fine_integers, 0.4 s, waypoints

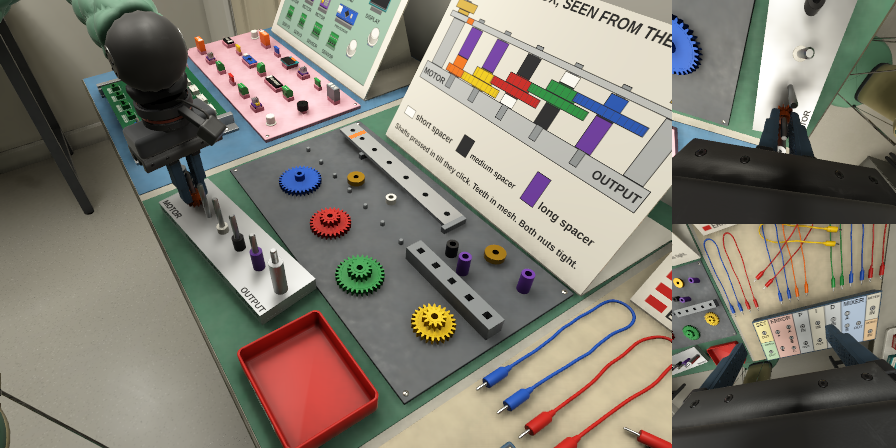R 659 -479 282, 0 0 -100, 0 -100 0, 110. L 495 139 43, 0 0 -100, -99 -17 0, 14. Camera 421 -437 485, 34 63 -70, 86 -51 -4
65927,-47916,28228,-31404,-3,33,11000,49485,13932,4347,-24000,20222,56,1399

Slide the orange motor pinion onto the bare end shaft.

65900,-47907,28241,-31399,-7,40,11000,49475,13931,3940,-23987,20217,58,0
